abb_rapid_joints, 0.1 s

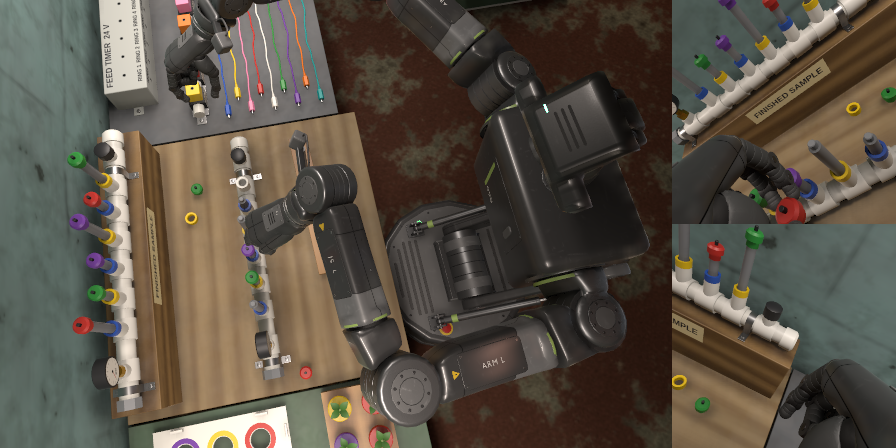R joints 118 56 -92 76 95 -67 26, 634 -339 211, 0 25 -97, 100 -1 0, 25, tips 16 19 124, 15 75 125, 6 44 74, -10 41 66, -21 39 59. L joints 110 9 -81 92 64 -98 83, 536 -43 174, -1 0 -100, -100 -9 1, 16, tips 16 -33 124, 25 -63 125, 4 -64 125, -10 -42 56, -22 -41 51. Torso joints 180. Base. Camera 464 193 991, -6 -27 -96, -98 19 0
T_ROB_R: MoveAbsJ [118.2,55.8,-91.9,75.8,94.8,-66.6,26.1], vmax, fine, tool0;
T_ROB_R: g_MoveTo 25.4;
T_ROB_R: Set_thumb [15.6,18.8,124.3];
T_ROB_R: Set_index [15.3,74.9,125.0];
T_ROB_R: Set_middle [6.1,43.5,73.7];
T_ROB_R: Set_ring [-9.6,40.5,66.1];
T_ROB_R: Set_little [-21.0,39.2,59.4];
T_ROB_L: MoveAbsJ [110.1,9.3,-81.1,91.6,63.7,-97.8,83.4], vmax, fine, tool0;
T_ROB_L: g_MoveTo 15.8;
T_ROB_L: Set_thumb [15.6,-32.6,123.5];
T_ROB_L: Set_index [24.7,-63.0,125.0];
T_ROB_L: Set_middle [4.1,-63.8,124.7];
T_ROB_L: Set_ring [-10.3,-42.0,55.9];
T_ROB_L: Set_little [-21.8,-41.4,50.8];
Set_torso [180.5];
Set_base [0.0,0.0,0.0];

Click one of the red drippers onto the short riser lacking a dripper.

T_ROB_R: Set_thumb [15.7,18.7,124.3];
T_ROB_R: Set_middle [6.1,43.5,73.9];
T_ROB_R: Set_ring [-9.7,40.7,66.1];
T_ROB_R: Set_little [-20.9,38.7,59.2];
T_ROB_L: MoveAbsJ [112.7,1.0,-80.5,77.3,64.2,-94.5,76.6], vmax, fine, tool0;
T_ROB_L: g_MoveTo 0.9;
T_ROB_L: Set_thumb [19.5,-64.1,109.0];
T_ROB_L: Set_index [20.7,-46.0,118.2];
T_ROB_L: Set_middle [4.8,-47.2,116.9];
T_ROB_L: Set_ring [-10.5,-42.2,55.7];
T_ROB_L: Set_little [-21.4,-41.4,50.7];
Set_base [0.1,0.0,0.0];
